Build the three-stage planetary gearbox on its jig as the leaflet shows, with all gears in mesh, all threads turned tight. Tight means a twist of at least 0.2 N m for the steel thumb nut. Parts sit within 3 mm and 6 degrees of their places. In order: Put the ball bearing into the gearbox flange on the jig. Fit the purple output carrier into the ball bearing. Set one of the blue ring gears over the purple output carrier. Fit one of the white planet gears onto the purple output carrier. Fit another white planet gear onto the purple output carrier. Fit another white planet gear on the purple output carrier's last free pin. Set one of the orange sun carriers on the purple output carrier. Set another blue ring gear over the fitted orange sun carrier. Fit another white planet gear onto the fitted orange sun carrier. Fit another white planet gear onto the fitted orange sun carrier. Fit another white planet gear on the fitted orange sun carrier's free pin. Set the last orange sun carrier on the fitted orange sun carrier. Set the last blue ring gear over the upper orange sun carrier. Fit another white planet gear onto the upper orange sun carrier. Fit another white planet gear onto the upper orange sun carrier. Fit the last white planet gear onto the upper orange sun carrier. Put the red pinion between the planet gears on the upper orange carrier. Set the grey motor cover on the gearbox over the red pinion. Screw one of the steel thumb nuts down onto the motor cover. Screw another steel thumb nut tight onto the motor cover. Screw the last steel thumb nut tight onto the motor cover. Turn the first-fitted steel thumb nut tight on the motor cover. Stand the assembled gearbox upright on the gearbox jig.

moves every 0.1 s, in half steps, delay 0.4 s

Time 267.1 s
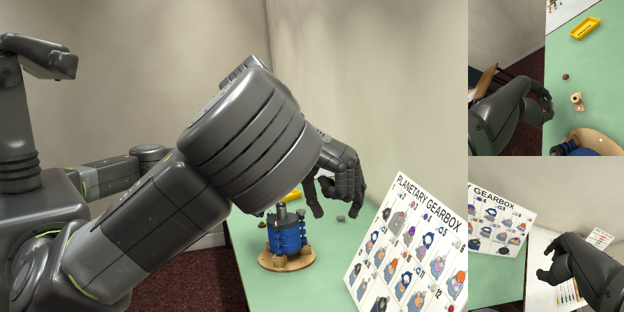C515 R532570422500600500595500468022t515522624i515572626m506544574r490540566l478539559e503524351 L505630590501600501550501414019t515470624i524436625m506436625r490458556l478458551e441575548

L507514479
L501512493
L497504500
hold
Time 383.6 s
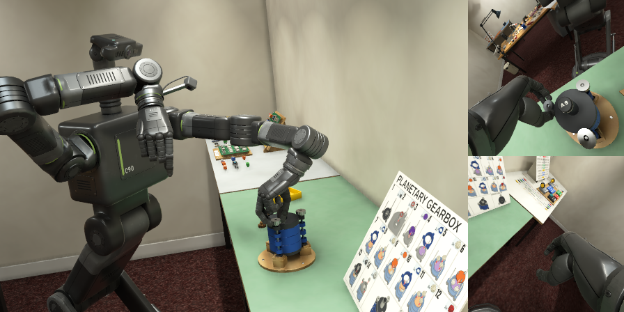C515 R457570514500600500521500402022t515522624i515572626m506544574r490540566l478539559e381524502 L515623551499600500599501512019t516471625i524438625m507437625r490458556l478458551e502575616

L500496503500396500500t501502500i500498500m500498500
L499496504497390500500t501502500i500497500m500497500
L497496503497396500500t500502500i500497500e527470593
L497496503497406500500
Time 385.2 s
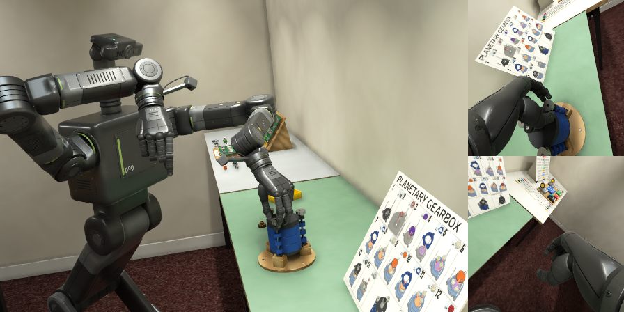C515 R457570514500600500521500402022t515522624i515572626m506544574r490540566l478539559e381524502 L515623551499600500433499574028t516475624i524432626m507432626r490460561l478461556e516567647

L500498506r500500502
hold
hold
L499498501503502500500t500497500i500505499m499505499
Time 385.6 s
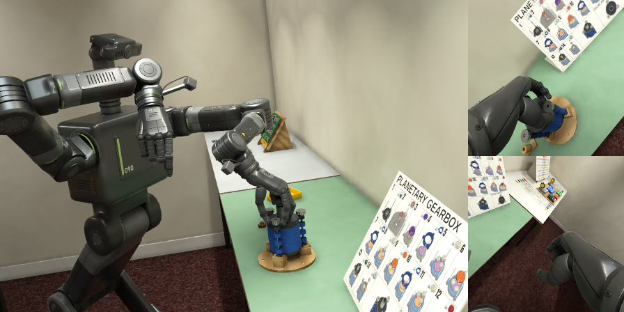C515 R457570514500600500521500402022t515522624i515572626m506544574r490540566l478539559e381524502 L515623551500600500402500520027t515474624i524432626m507432626r490460564l478461559e512568633

L499498501503504500500t500495500i500506499m499506499
L499498501500508500500i500506500m500506500
L500498503497510500500t500501500i499504500m500505500
L500498503499516501500t501497499i499500500m500501499
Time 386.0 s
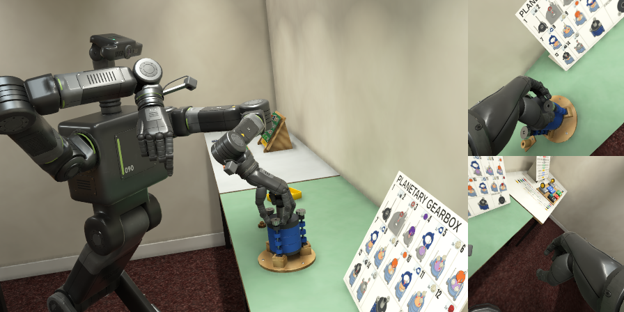C515 R457570514500600500521500402022t515522624i515572626m506544574r490540566l478539559e381524502 L515623551500600499401500515027t515474624i524432626m507432626r490460566l478461560e511568632

L500500503500524500500t501492498i499501499m500502498r500500498l501500499
L499500501500546500500t501486497i499503499m500503498r500500497l501500497e514492538
L500498503500568500500i499504499
L500498503500590500500t500488497i499505498m500504498r500500497l501500497
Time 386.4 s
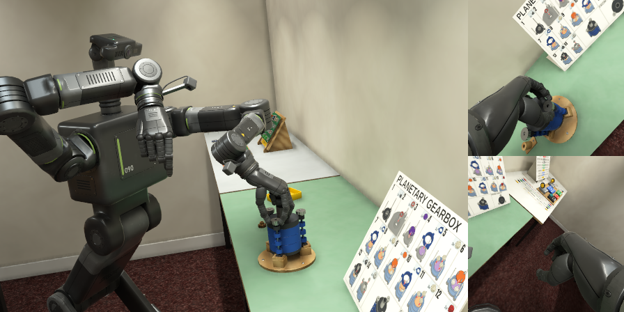C515 R457570514500600500521500402022t515522624i515572626m506544574r490540566l478539559e381524502 L515623551500600500402500520021t515473625i524437626m506437626r490460566l478461560e512568633

L500498503499604501500m500505498r500500497l501499497e519504576
L500498503497604500500t499490497e513492562
L500496503497594500500r500500497l500500498
L500496503497588500500l500500498
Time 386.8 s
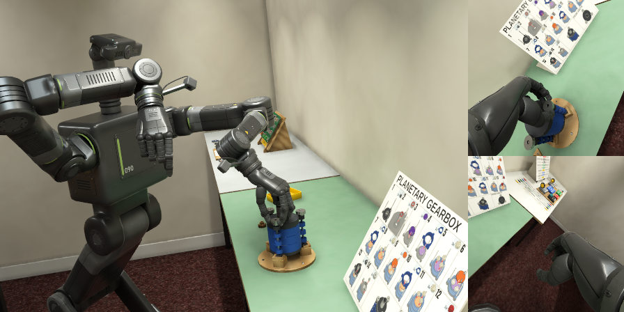C515 R457570514500600500521500402022t515522624i515572626m506544574r490540566l478539559e381524502 L515623551500600501413499549019t516471624i523437625m506437625r490460563l479461557e514567640

L501498501499584501500t498490498i500506499r500499497l500500498
L501496501499582501500
L499496501499584501500e497530477
L499498501500590500500t498490497r499499499l500499499
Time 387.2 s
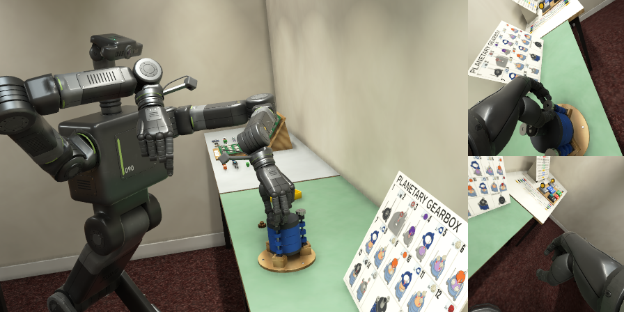C515 R457570514500600500521500402022t515522624i515572626m506544574r490540566l478539559e381524502 L515623551500600501463499593019t516471624i523437625m506437625r491460560l479460554e517567651

L499498501500596500500
L499498501499604501500e477522417
L499498501499612501500r500499499l500499499
L499498501500612500500
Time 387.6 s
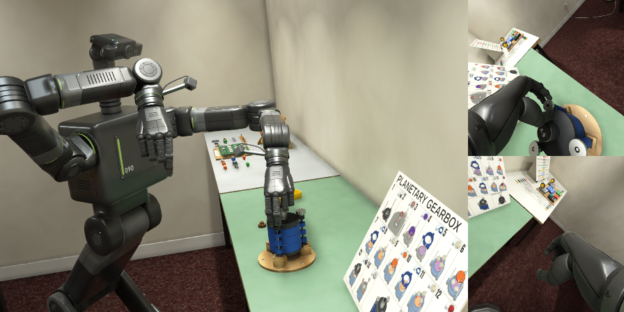C515 R457570514500600500521500402022t515522624i515572626m506544574r490540566l478539559e381524502 L515623551500600501520499598019t516471624i524437625m506437625r491459558l479460552e517572651

L499498501500602500500
L497498503500580500500
L496496504500544500500
hold
